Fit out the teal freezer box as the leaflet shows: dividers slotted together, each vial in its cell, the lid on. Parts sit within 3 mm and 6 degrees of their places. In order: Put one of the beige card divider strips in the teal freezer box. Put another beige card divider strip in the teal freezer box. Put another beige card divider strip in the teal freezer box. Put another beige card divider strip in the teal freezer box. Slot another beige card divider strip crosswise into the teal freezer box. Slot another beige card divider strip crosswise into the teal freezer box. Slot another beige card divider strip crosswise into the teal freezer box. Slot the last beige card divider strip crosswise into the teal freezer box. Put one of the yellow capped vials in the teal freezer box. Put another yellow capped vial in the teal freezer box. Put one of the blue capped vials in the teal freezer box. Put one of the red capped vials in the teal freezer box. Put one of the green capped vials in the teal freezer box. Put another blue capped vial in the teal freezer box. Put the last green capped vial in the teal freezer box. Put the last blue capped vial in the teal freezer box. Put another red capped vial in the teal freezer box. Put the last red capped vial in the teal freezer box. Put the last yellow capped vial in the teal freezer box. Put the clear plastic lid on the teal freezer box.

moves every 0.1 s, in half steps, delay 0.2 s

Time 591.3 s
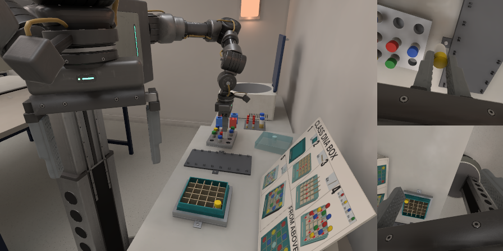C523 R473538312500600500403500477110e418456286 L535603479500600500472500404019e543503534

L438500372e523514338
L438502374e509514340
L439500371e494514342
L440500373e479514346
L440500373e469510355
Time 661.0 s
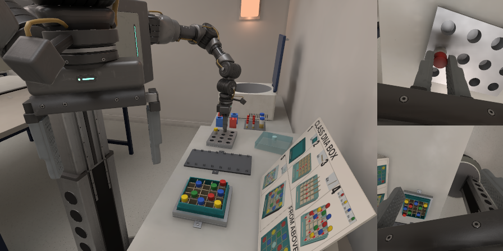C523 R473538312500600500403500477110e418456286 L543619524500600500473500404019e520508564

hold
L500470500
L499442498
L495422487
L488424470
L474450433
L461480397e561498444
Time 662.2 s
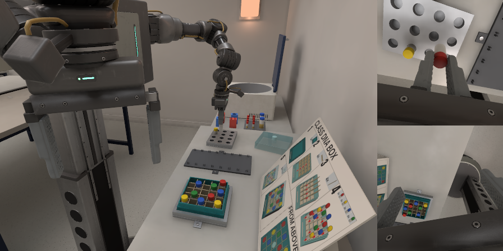C523 R473538312500600500403500477110e418457286 L532603495500600500473501404019e537505545

L450500376
L451500373
L448500372
L448502372
L449500374e498496330
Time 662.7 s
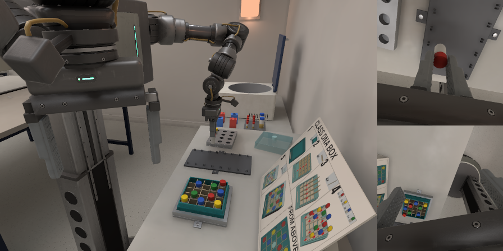C523 R473538312500600500403500477110e418456286 L520603466500600500473500404019e549508513

L449500374e485480331
L451500378e473484349
L450500376e463500366
L454500385e458504385
L464500409
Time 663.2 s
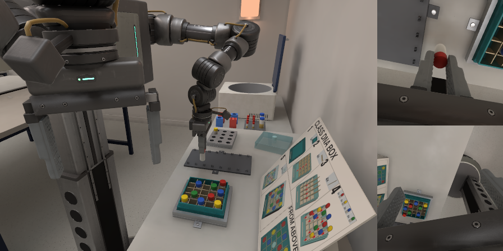C523 R473538312500600500403500477110e418456287 L507604433500600501473501404019e548508469

L474500439
L488500470
L497500493
hold
hold
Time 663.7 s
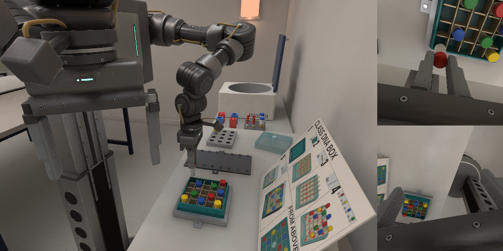C523 R472538312500600500403500477110e418456286 L499604413500600501473501404019e540509449

hold
L500514500
L502528499
L503534501
L501532502
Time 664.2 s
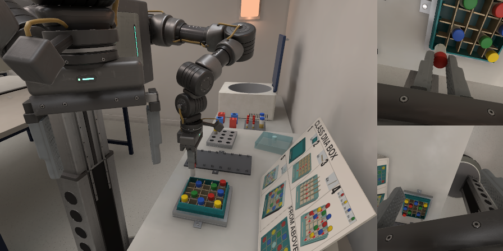C523 R473538312500600500403500477110e418456286 L499605413500600500473500404019e540510449

L501538502
L500542500
L500536500
L500526500
L500514500
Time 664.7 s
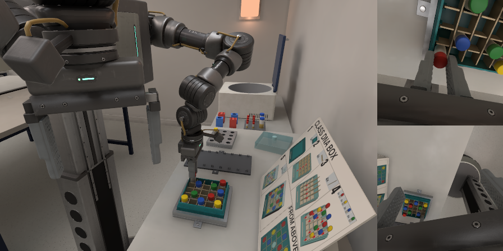C523 R473538312500600500403500477110e418456286 L500614413500600500473500404019e538518450

hold
hold
hold
L500504500500500500510
L500504500500500500509
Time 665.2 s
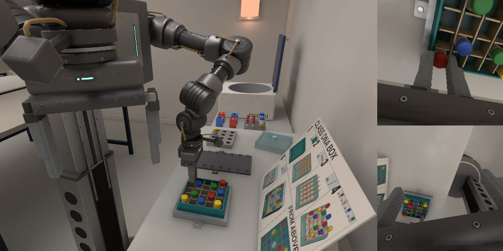C523 R472538312500600500403500477110e418456286 L499617413500600500473500404019e538520450

hold
hold
hold
hold
L501478502
L502460506
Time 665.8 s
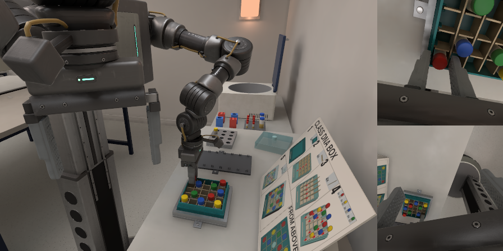C523 R473538312500600500403500477110e418456286 L499618413500600500473500404028e538521450

L509464531
L518482564
L530494598e539488583
L537500619e540492607
L537504630e540494626
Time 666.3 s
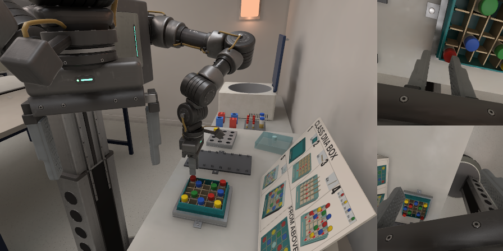C523 R472538312500600500403500477110e418456286 L501612419500600500473500404028e542516455

L537504630e531494635
L537502630
L536502628
L536502628
L537502630
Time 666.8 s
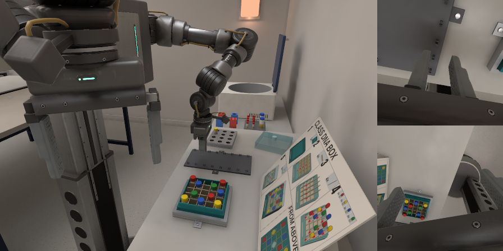C523 R473538312500600500403500477110e418456286 L512612454500600500473500404028e550514496

L536502628e458496678
L537502630e439494680
L537502630e427482663
L538502627
L537502625
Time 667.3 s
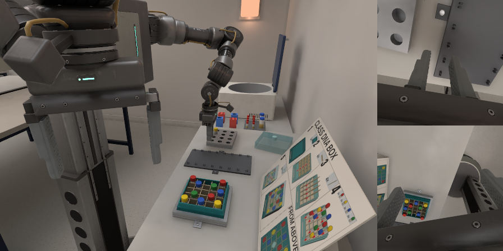C523 R473538312500600500403500477110e418456286 L520613484500600500473500404028e542512532

L534502618
L528502592
L519500561
L511500530
hold
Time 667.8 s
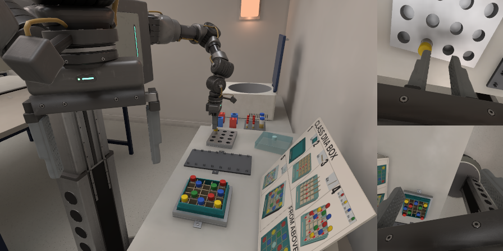C523 R472538312500600500403500477110e418456286 L529613514500600500473500404028e521507563

hold
hold
L498500501
hold
hold
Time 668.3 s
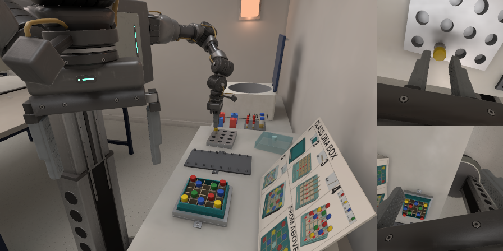C523 R473538312500600500403500477110e418456286 L530613518500600500473500404028e519506565

hold
hold
L498512501
L498524501
L498528501
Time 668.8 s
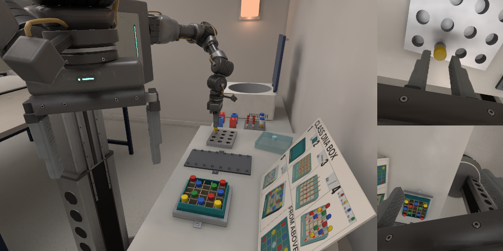C523 R473538312500600500403500477110e418456286 L530614518500600500473500404028e519506565

L500524500
L500516500
hold
hold
L500498500500500500486
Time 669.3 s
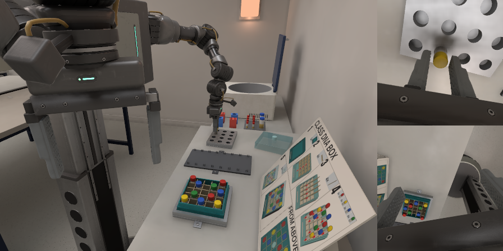C523 R473538312500600500403500477110e418456286 L530619518500600500473500404028e520509564

hold
L500500500
hold
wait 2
L500500500500500500494
hold
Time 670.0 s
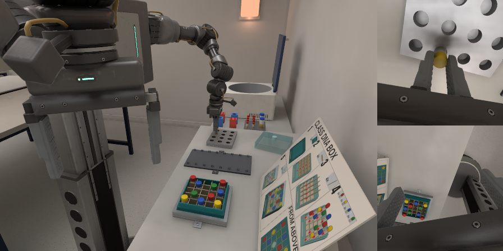C523 R473538312500600500403500477110e418456286 L530619518500600500473500404019e520509564

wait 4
L502500499
hold
hold
hold
L500470500
L498438496
L497420484
L492424464
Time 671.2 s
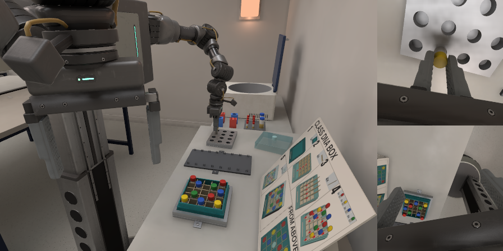C523 R473538312500600500403500477110e418456286 L530617518500600500473500404019e519508564

L485452424
L482484386
L479500363e612512364
L477502358e605512347
L476500360e587514340
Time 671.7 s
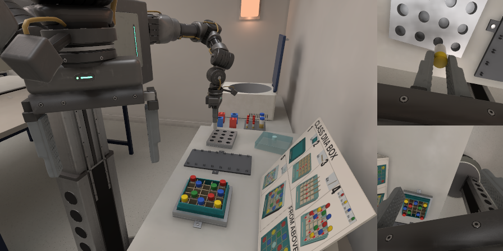C523 R472538313500600500403500477110e418456286 L527603504501600500473500404019e527505557

L474500361e569514334
L473500364e552510330
L475500363
L476502360
L477502362
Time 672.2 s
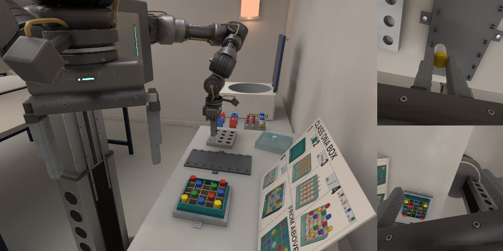C523 R473538312500600500403500477110e418456286 L522603468500600501473501404019e549508515

L477500362e490504352
L475500363e482484354
L476500365e471480358
L476500371e467486379
L483498397
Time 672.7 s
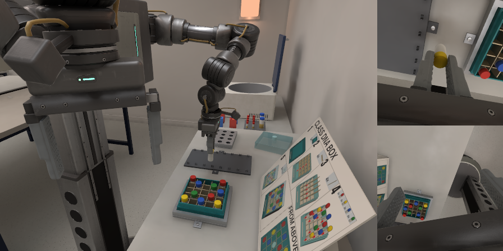C523 R473538312500600500403500477110e418456286 L515604429500600501473501404019e547507467

L488498431
L495500467
hold
hold
hold
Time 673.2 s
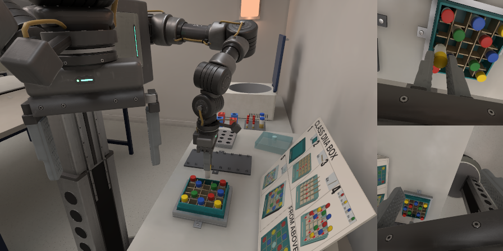C523 R472538312500600500403500477110e418456286 L512604409500600501473501404019e542507453

hold
L500514500
L500528500
L498534501
L498532501
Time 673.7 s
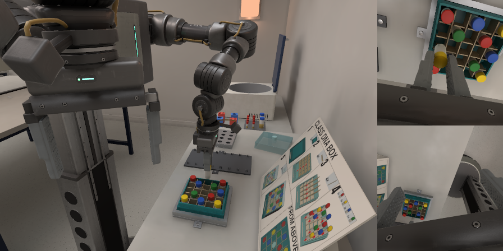C523 R472538312500600500403500477110e418456286 L512606409500600500473500404019e542509454

L498536501
L501542502
L500538500
L500528500
L500514500
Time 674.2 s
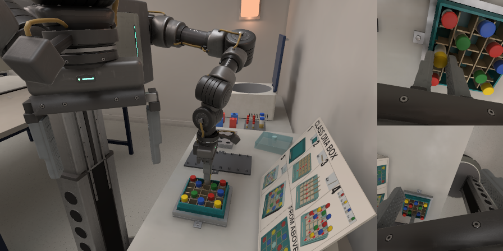C523 R473538312500600500403500477110e418456286 L512614409500600501473501404019e541515453

hold
hold
hold
L501504502501500502510
L501504502500500500509
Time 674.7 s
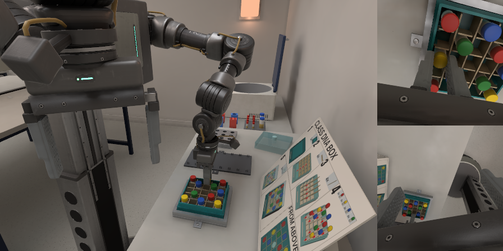C523 R472538312500600500403500477110e418456286 L512617409500600500473500404019e540518453

L501504502500500500500
hold
hold
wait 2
L500474500
L503450503500500500508
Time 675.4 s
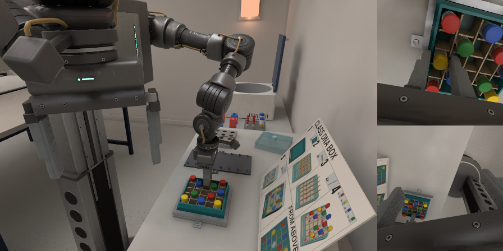C523 R473538312500600500403500477110e418456286 L512618409500600500473500404028e540518454

L514448513500502500500
L532464530
L561484557500506500500
L585498579500508500500e536478596
L598506589500510500500e533478605
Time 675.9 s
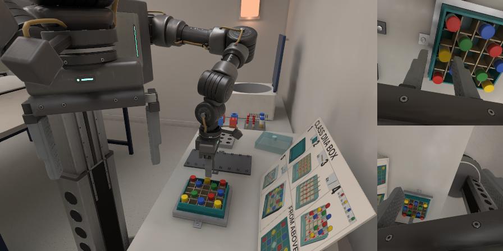C523 R472538312500600500403500477110e418456286 L515609412500600500472500404036e543511457

L601506592500510500500e526478604
L597508592500510500500
L598504589500508500500
L595506588500508500500
L599506591500510500500
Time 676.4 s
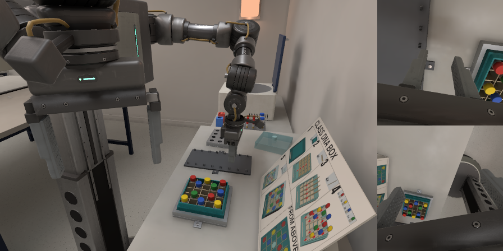C523 R473538312500600500403500477110e418456286 L539610434500600500464500407036e551506483

L599506591500510500500
L598506589500510500500
L598506589500510500500e494504557
L597506592502510499500
L595506588499508498500
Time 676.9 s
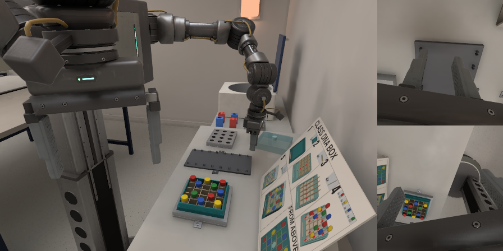C523 R473538312500600500403500477110e418456286 L564611457499600500457500410036e551504504

L598506589499508498500
L595506588500510500500
L591504583502510499500e500524489
L571504561501508497500e500524485
L548504543e500522485
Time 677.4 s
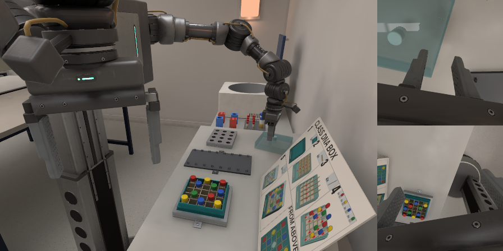C523 R473538312500600500403500477110e418456286 L589613480499600500449499414036e550506511

L522500521e501516493
L507498506
hold
hold
hold
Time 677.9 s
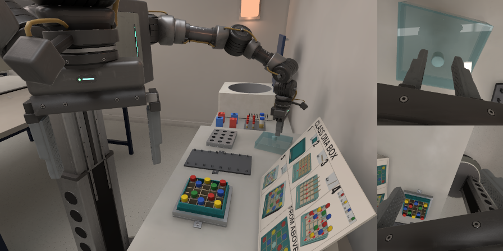C523 R473538312500600500403500477110e418456286 L600613490500600500446500416036e550511508

hold
L488516507
L476532515
L479540513
L492536506
L500524500
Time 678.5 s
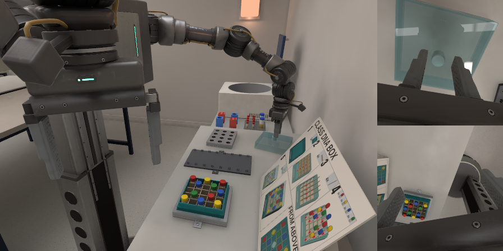C523 R473538312500600500403500477110e418456286 L598617491500600500446500416036e549513511

hold
hold
L498500501500500500464
hold
hold
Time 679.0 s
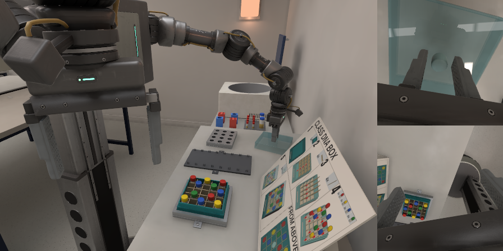C523 R473538312500600500403500477110e418456286 L597622492500600500446500416036e548516510

hold
hold
hold
L500472500
L500442500
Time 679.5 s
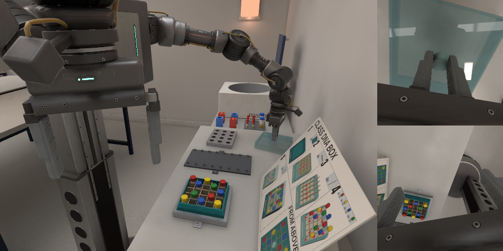C523 R473538312500600500403500477110e418456286 L597622492500600500446500416021e548516510

L495416493
L481412482
L457438455501498502500
L432472427501494502500
L416496409501492502500
